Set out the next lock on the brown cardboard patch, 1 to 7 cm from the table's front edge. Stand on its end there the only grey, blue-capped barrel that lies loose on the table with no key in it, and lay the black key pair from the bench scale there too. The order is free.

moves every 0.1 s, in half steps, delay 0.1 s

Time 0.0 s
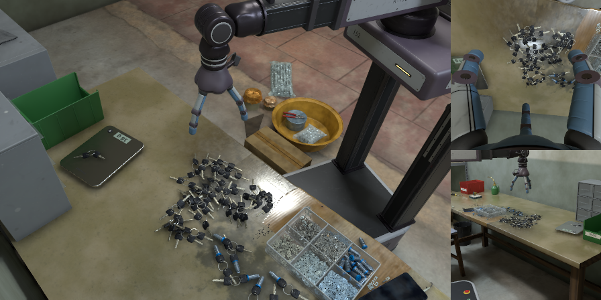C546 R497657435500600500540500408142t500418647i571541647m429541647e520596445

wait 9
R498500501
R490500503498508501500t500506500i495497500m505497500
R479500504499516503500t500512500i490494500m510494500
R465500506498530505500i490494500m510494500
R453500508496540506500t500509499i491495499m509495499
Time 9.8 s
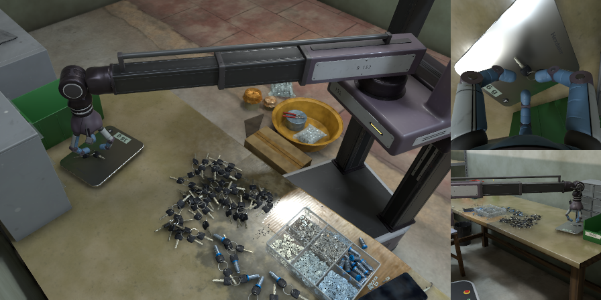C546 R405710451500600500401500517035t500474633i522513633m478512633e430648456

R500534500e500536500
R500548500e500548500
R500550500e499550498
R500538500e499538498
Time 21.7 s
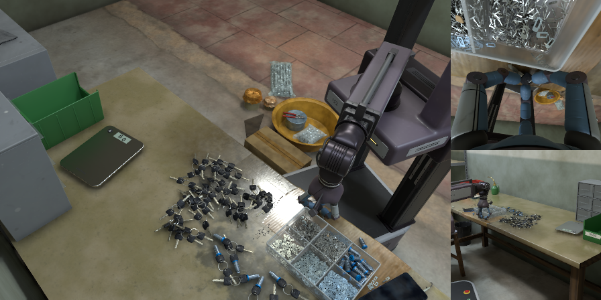C546 R576721407507599511453494588017t500482632i517509632m490505633e585660421

R500500500
hold
hold
Rt500501499i496498498m503499498
Ri499499500m501500500
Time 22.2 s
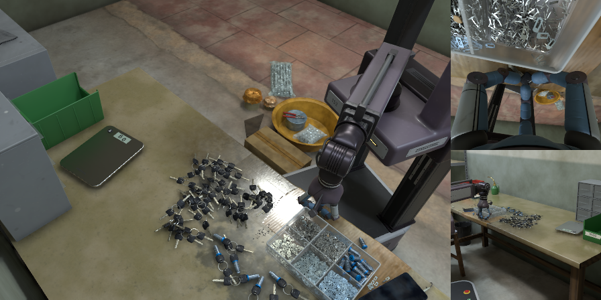C546 R576721407507599511453494588017t500482633i517509632m490505632e585660421

Rt500499500i501500500m499500500
Rt500498500i501501500m499501500
Rt500497500i502501499m498501499
Rt500497500i503502500m497502500
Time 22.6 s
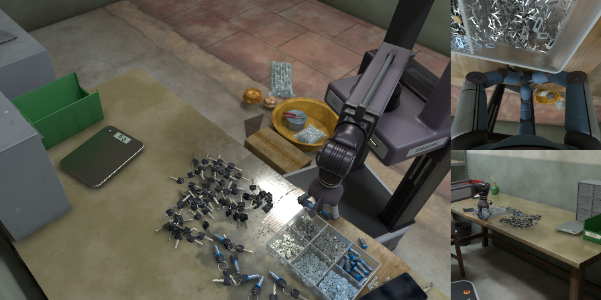C546 R576721407507599511453494588019t500481632i518509632m489506633e585660421

Rt500495500i505503500m493504500
Rt500497500m491505500
Ri503502500m493504500
Ri502502500
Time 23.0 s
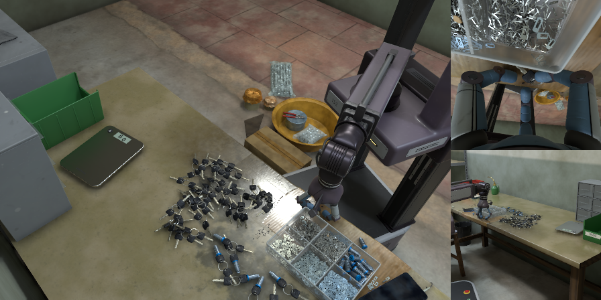C546 R576721407507599511453494588031t500476632i523512632m482510632e585660421

hold
hold
Rm499501500
hold
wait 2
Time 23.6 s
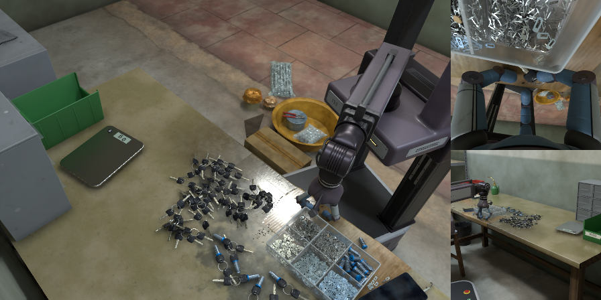C546 R576721407507599511453494588035t500476632i524514632m479512632e585660421

R500498500
R500490500e501490497
R500472500e501472497
R500452500e501456497
R500438500i499500500e500444496
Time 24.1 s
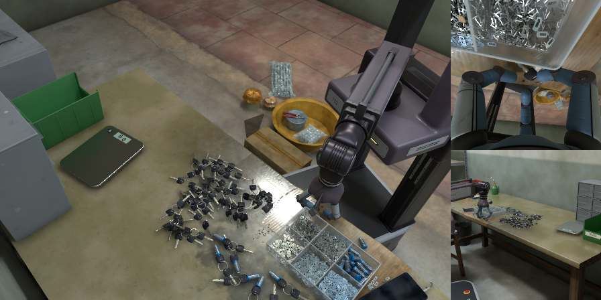C546 R576719407507599511453494588035t500476632i524514632m479512632e585659421

R500432500i498499500e500440496
R500438500i497498500e501440497
R500450500e502450499
hold
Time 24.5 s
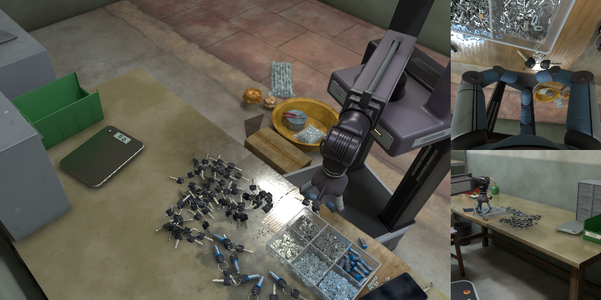C546 R576709407507599511453494588034t500476632i522513632m479512632e585650421

hold
hold
hold
R498500501499478498500t500499500i501501500m499501500
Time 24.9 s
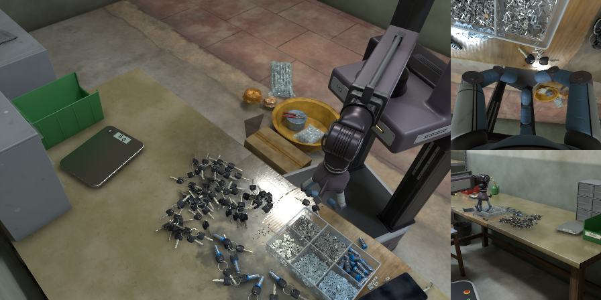C546 R576707407507599511453494588033t500476632i521512632m479512632e585646421

R498500501498454496500
R500500500496420491500
R500500500494394487500t500499500
R500500500491376487500
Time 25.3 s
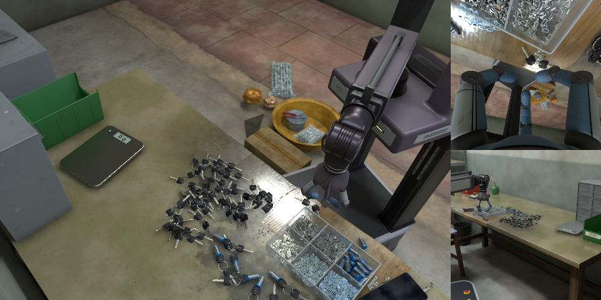C546 R576707407507599511430496572035t500475632i522513632m478513632e585646421

R500500500490370485500
R500500500491378487500
R502500499492392488500
R513502487493416495500
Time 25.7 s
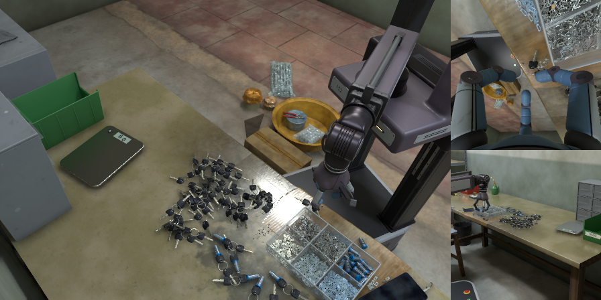C546 R576707407507599511401505510035t500474632i522513632m478513632e585646421

R525502474493436499500
R535502462492448502500
R539500458493454504500
R541500457493456504500
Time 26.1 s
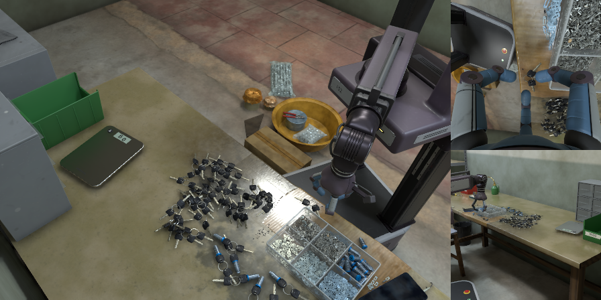C546 R580707403504600509404506472035t500474632i522513632m478513632e589646420

R542500459491456504500
R541502462491456504500
R541502462491456504500
R544500462493456504500
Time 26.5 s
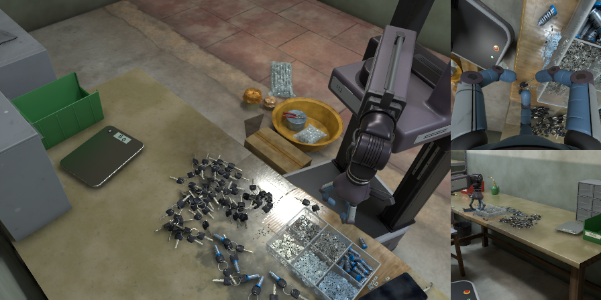C546 R586707396499600505414502449035t500474632i522513632m478513632e596646416

R544500462494456505500
R544500462494456505500
R544500462492456506500
R543500461491458504500
